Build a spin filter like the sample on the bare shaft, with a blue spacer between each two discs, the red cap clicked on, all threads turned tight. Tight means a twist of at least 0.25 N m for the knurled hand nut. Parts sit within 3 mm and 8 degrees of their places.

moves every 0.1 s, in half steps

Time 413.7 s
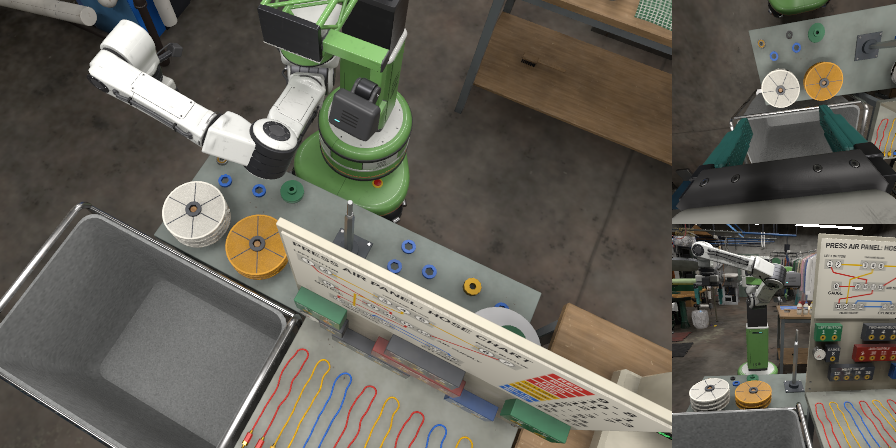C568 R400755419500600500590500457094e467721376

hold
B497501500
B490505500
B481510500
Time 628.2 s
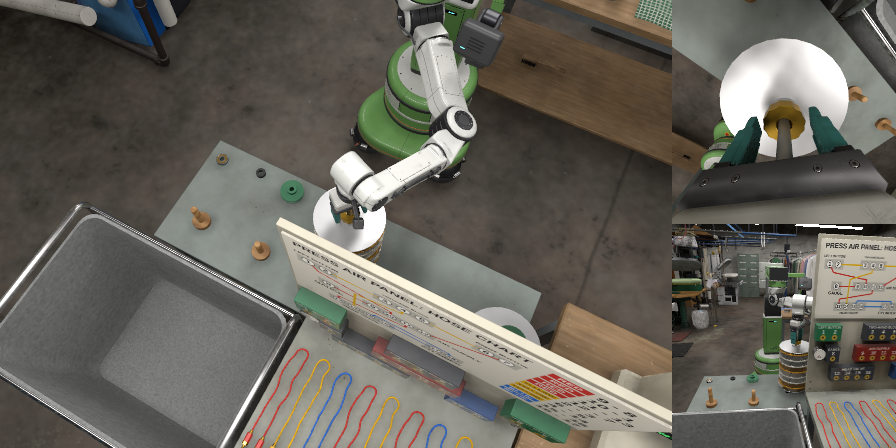C568 R508813380500600500411500453068e573780424

R499498502500392500500
R500500500500392500500
R500500500500394500500
R500500500500394500500
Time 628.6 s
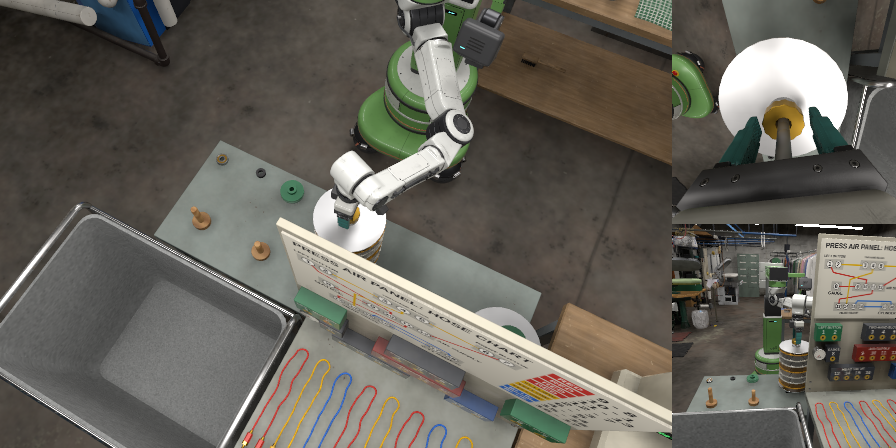C568 R508813380499600500470500405068e572783424

R502500501500392500500
R502498501500392500500e526430500
R500498500500392500500
R506496499500388500500
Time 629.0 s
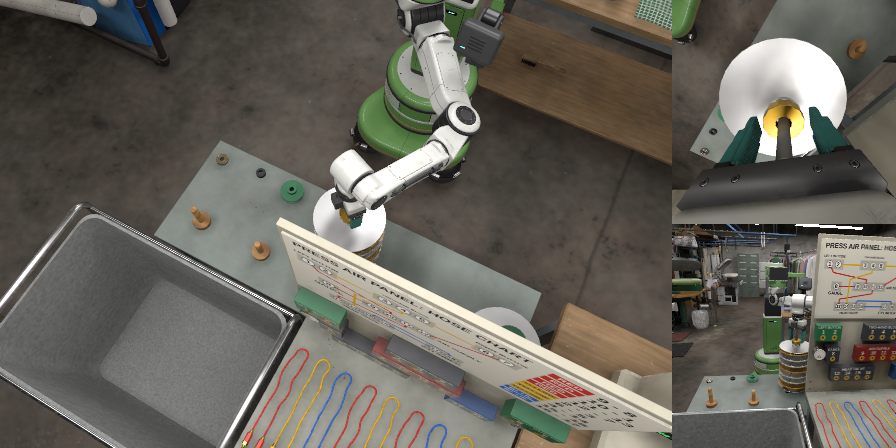C568 R508813380500600499546499411068e574776424

R500504500502392501500
R500498500502392501500
R500498500502392501500
R500500500500392500500
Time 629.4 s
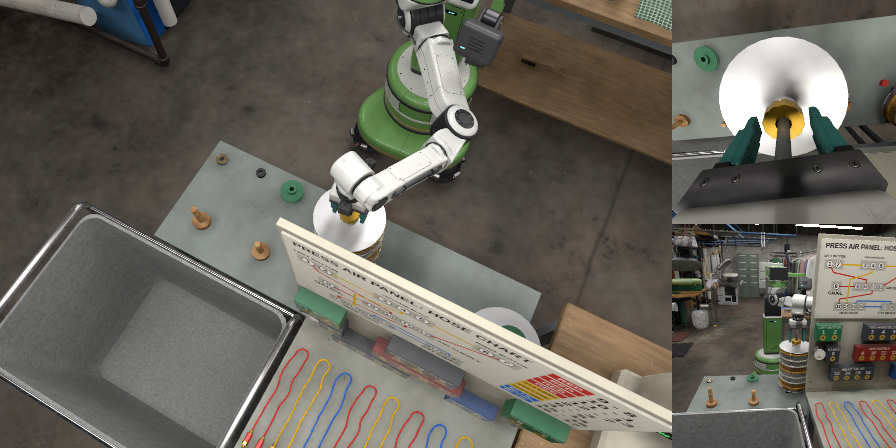C568 R508813380500600500595500470068e573779424

R500500500500392500500
R500498503500394500500
R499500502500394500500
R500500500500392500500
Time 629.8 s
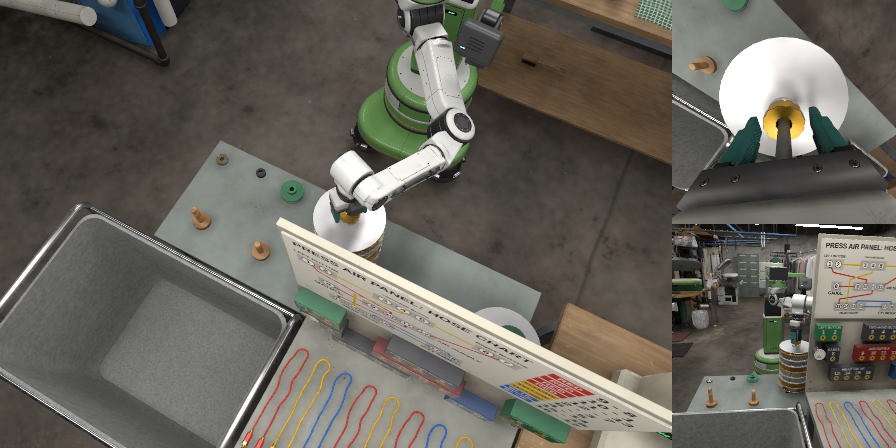C568 R508813380500600500589500546068e572782424

R500498500500392500500
R502498501500392500500
R500500500500392500500e526432500
R500500500500394500500
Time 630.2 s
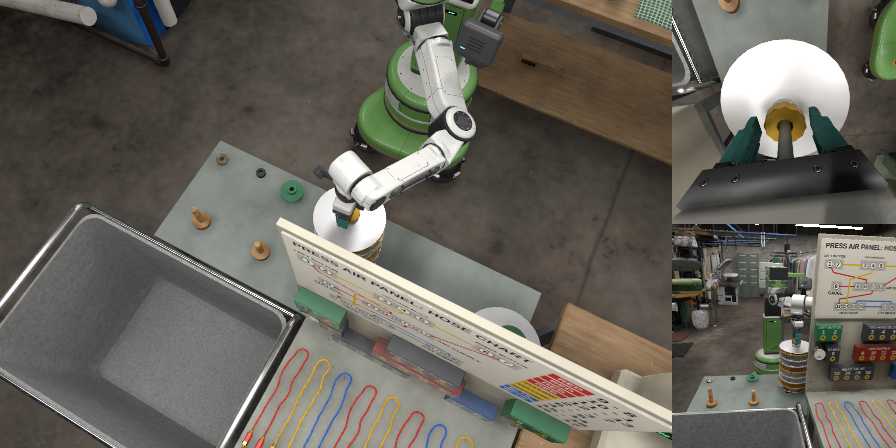C568 R507813380501600499531500595068e572780424

R506498499500388500500
R500502500502398501476
R500498500500436500500
R502500501500476500500
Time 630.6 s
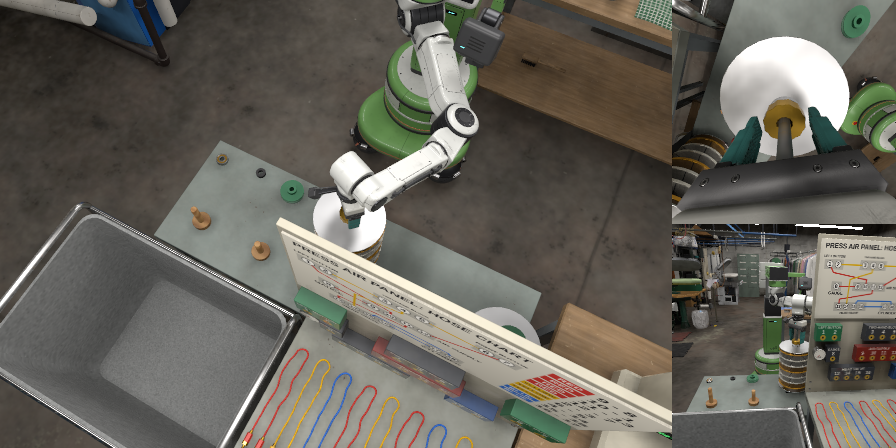C568 R508813380500600500473500596061e574777424

R499502502
Re516456503
Re515456504
R500500500499500502490
R500500500499500502490e513454503
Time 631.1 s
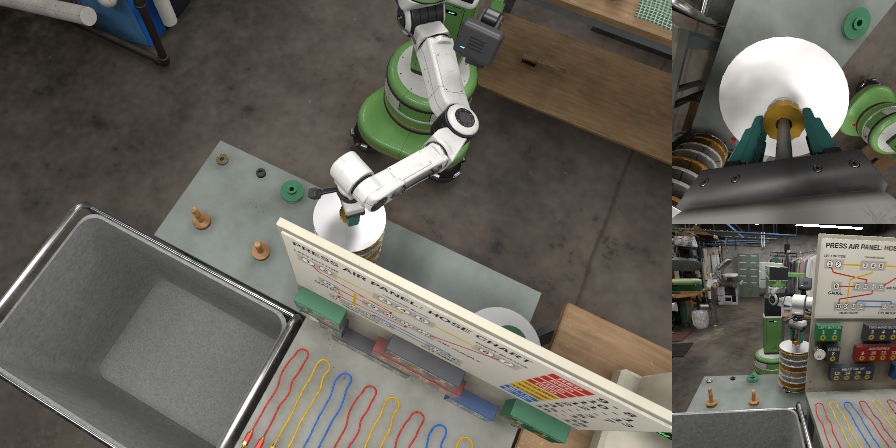C568 R508813380500600500473500596052e574778424

R500500500500524500500
R500500500500566500500
R500500500500596500500
R500500500500606500500
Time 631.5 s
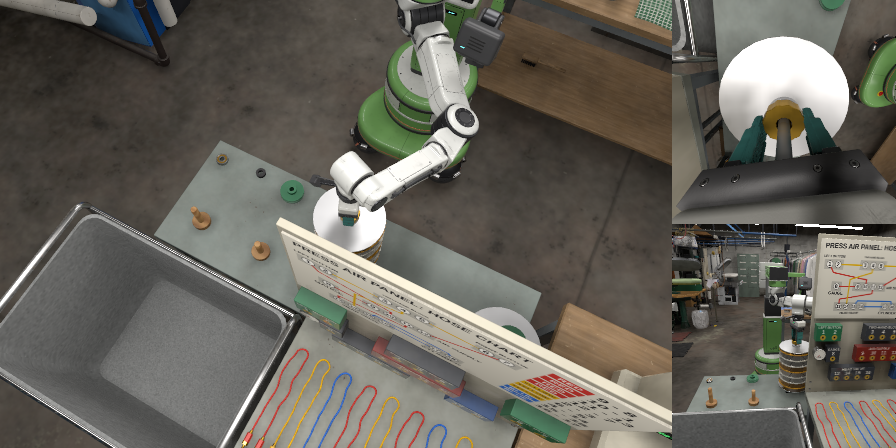C568 R508813380500600500522500597052e574778424

R500500500500606500500
R500500500500608500500
R500500500500608500500
R500498500500608500500
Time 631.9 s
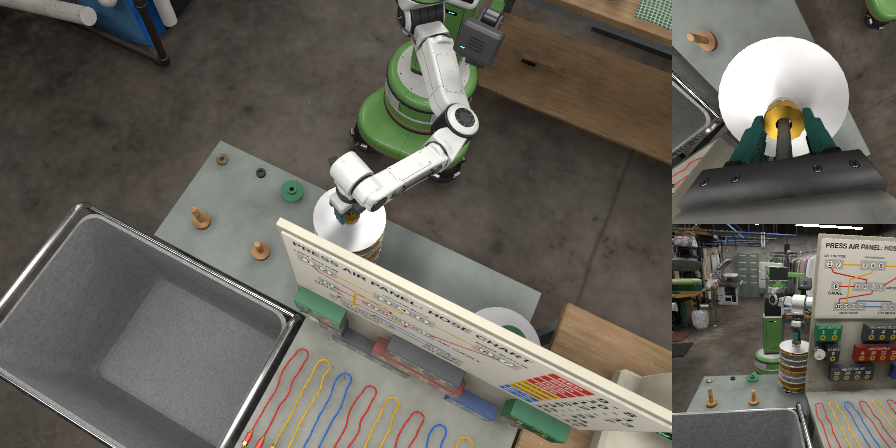C568 R508813380500600500585500553052e574778424

R500498500500608500500
R500498500500608500500
R500498500500606500500
R500498500500606500500
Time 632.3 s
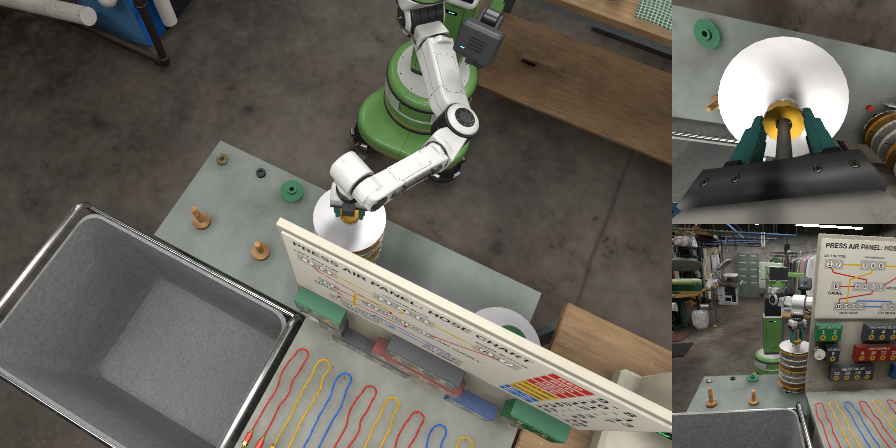C568 R508813380500600500598500478052e574777424

R500498500500608500500
R500498500500608500500
R500498500500608500500
R500498500500608500500
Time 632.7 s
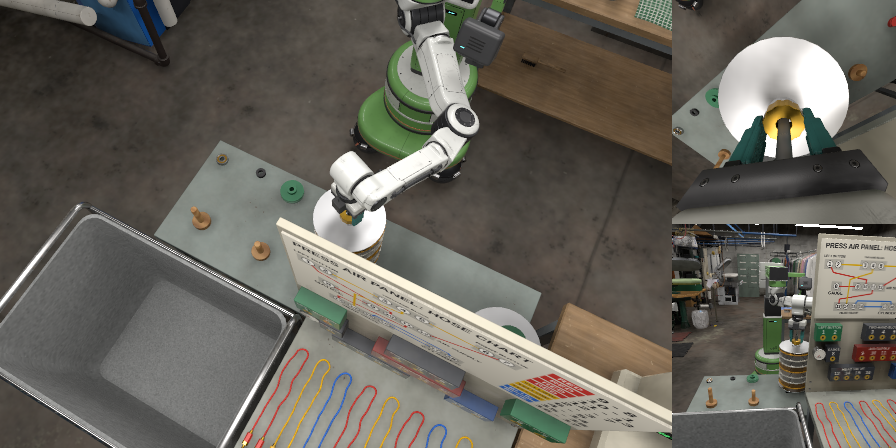C568 R508813380500600500553500415052e574777424

R500498500500608500500
R500498500500608500500
R500498500500608500500
R500498500500608500500
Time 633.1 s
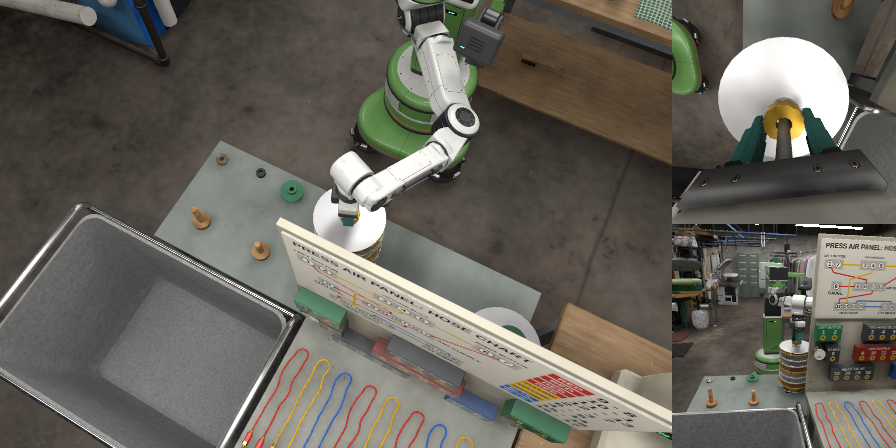C568 R508813380500600500478500403052e574777424

R500496500500606500500
R500496500500606500500
R500496500500608500500
R500496500500608500500
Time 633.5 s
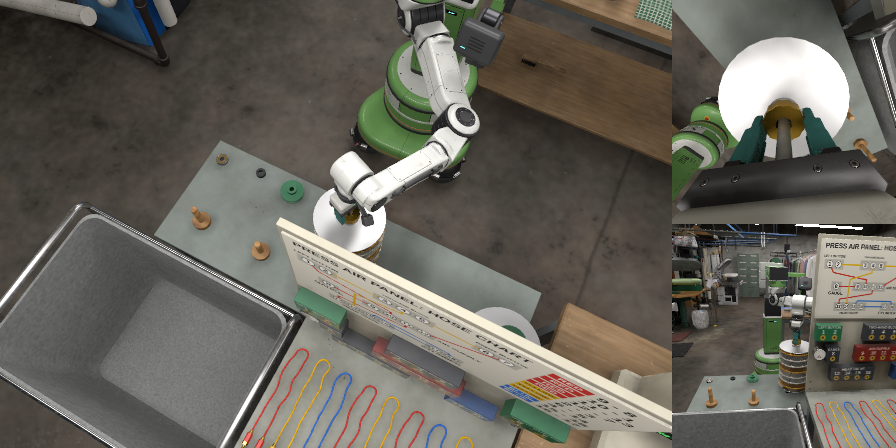C568 R508814380500600500415500447052e574777424

R500496500500608500500
R500496500500608500500
R500496500500608500500
R500496500500608500500
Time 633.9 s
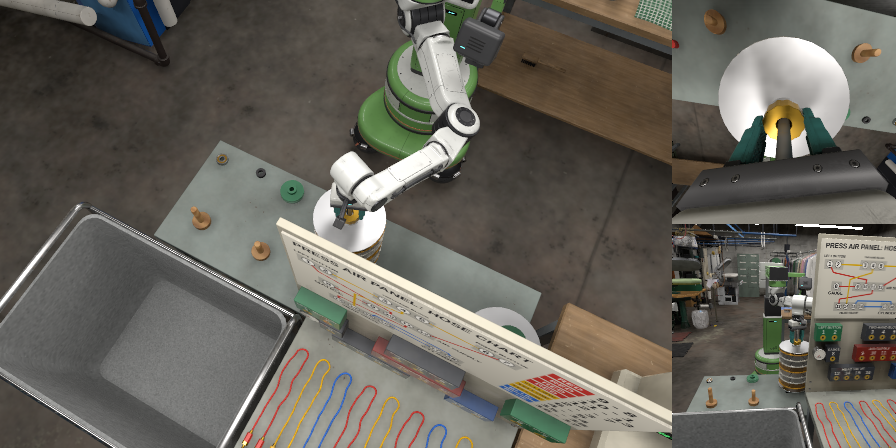C568 R508814380500600500402500522052e574777424

R500496500500584500500
R500496500500542500500
hold
hold
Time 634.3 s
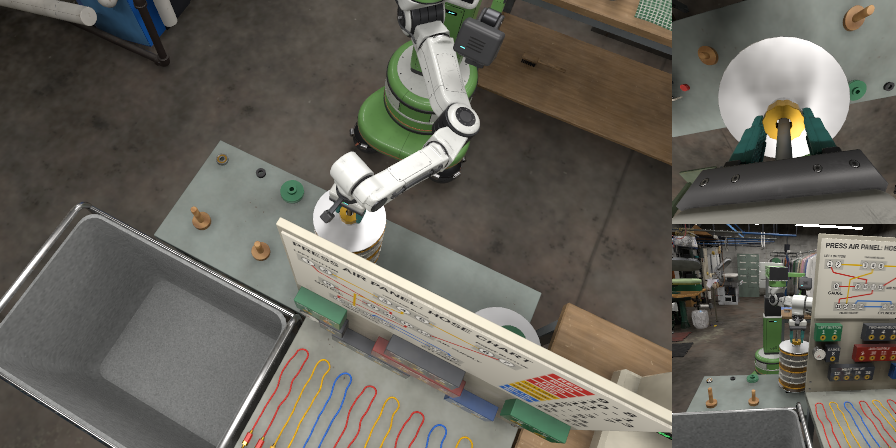C568 R508814380500600500413500549052e574777424

R500496500500500500516
hold
hold
hold
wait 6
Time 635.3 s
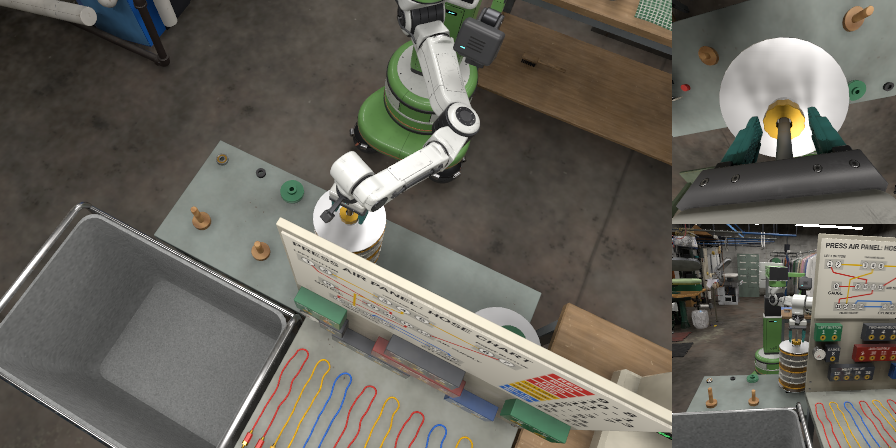C568 R508813380500600500413500549068e574776424

R500500500500494500500
R500500500500458500500
R500500500500416500500
R500500500500396500500
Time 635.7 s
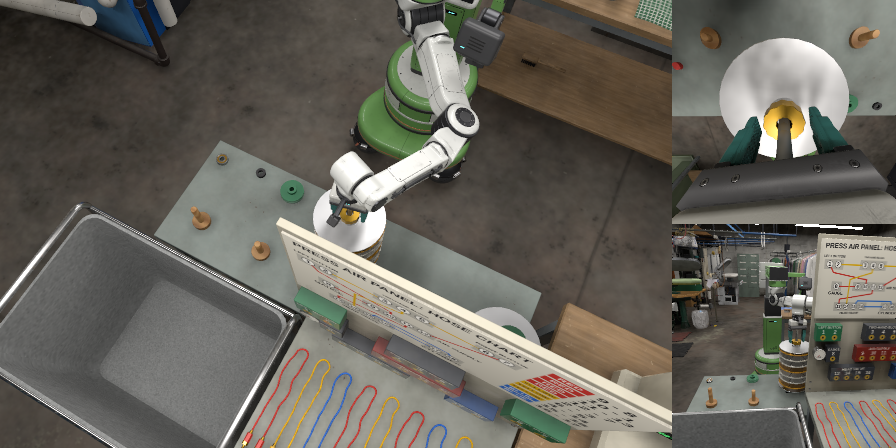C568 R508813380500600500402500520068e574778424

R502498501500392500500
R500500503500392500500
R499498502500392500500
R500500500500394500500
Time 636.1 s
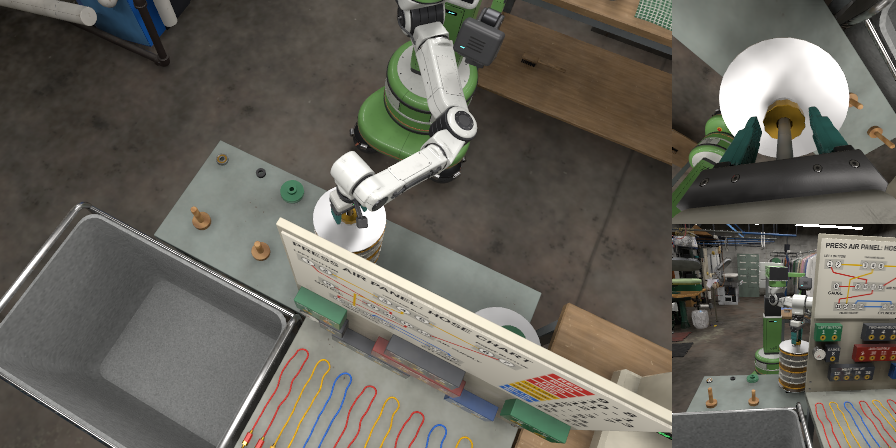C568 R508813380500600500416500445068e573781424

R500500500500394500500
R500500500500392500500
R500498500500392500500
R500498500500392500500e521432499
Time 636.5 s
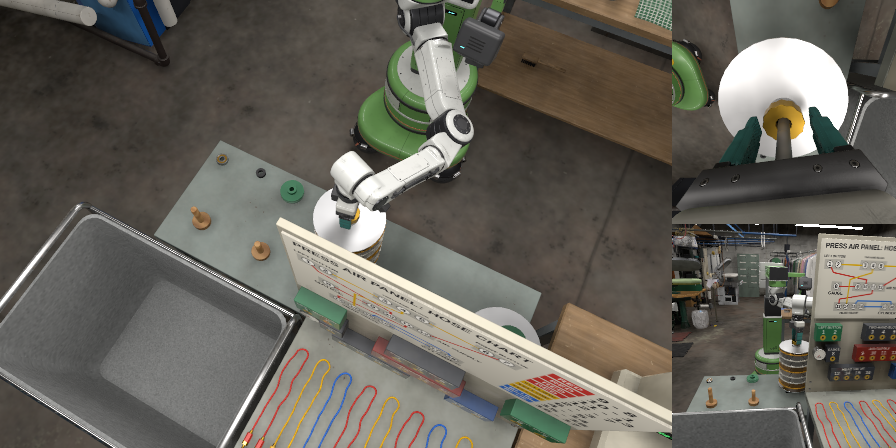C568 R508813380499600500480499402068e572784424

R499500502501392498500
R506498499500390500500
R500502500502392501500
R502498501502392501500
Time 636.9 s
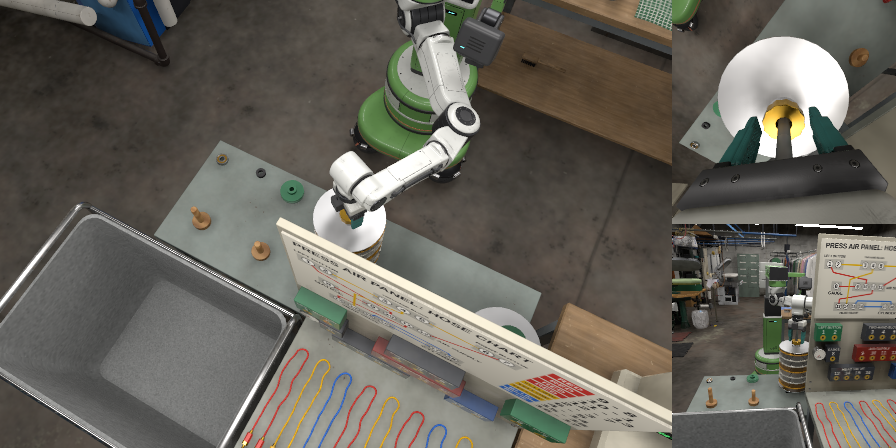C568 R508813380500600500555500416068e574776424

R500498500500392500500
R500500500500394500500
R500498500500394500500
R500500500500392500500
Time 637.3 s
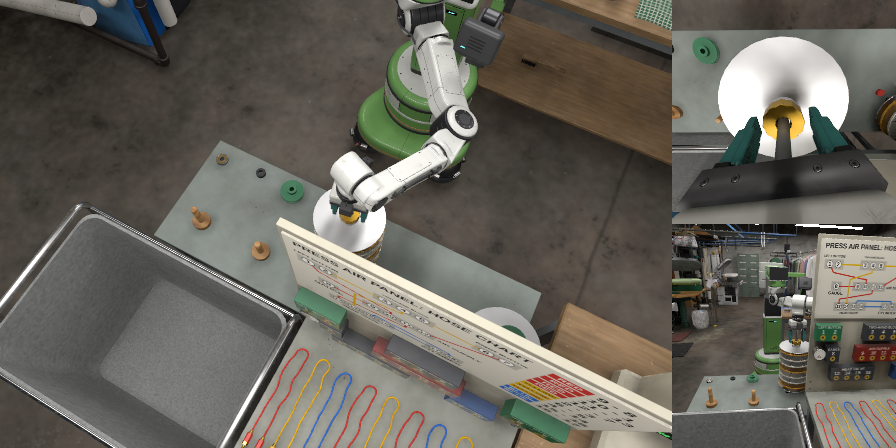C568 R508813380500600500598500479068e573779424

R499500502500392500500
R499500502500392500500
R500498500500392500500
R500498500500394500500
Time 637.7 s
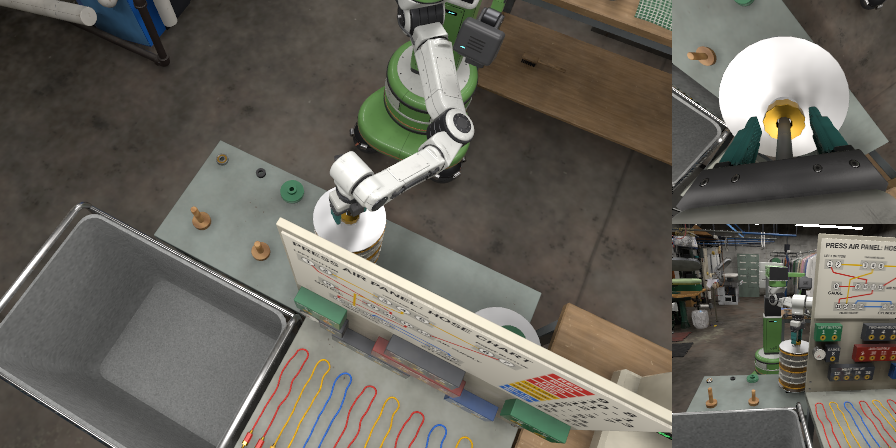C568 R508813380500600500583500555068e572783424

R502500501500394500500e526432500
R502500501500392500500
R506496499500388500500
R500502500502392501500
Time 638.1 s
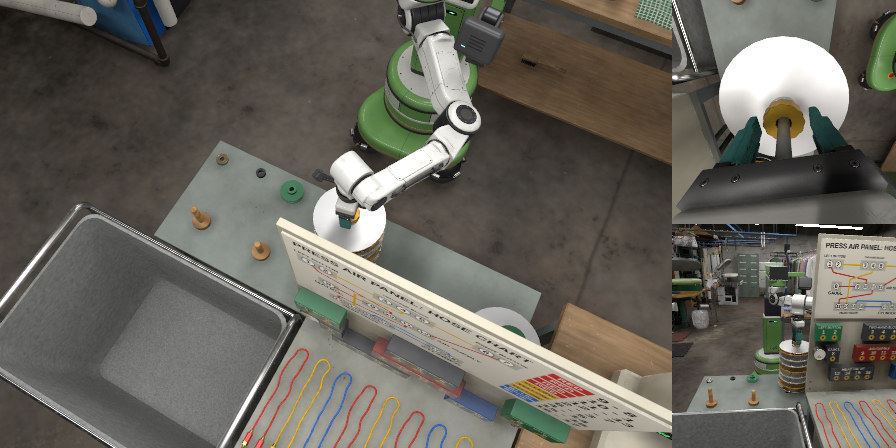C568 R508813380500600500520500598068e574775424

R500498500500400500476
R500500500500436500500
R499504502500476500500
Re516462503
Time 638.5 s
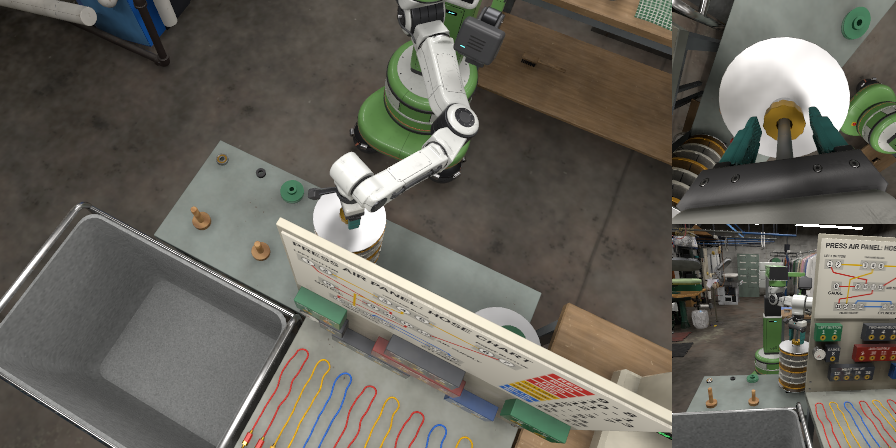C568 R508814380500600500473500596065e574777424

hold
hold
R500500500500500500490
R500500500500500500490e514460501
